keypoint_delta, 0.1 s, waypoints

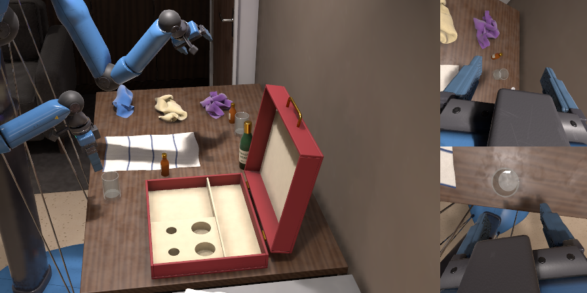R -395 1002 1507, 19 98 9, 43 0 -90, 79. L -74 763 1925, 37 62 69, 86 -51 -1, 94. Base. Camera 1172, 1 53 85, 100 -1 0

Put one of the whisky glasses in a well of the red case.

R517523507499501500500501500 L499501500 B500499500
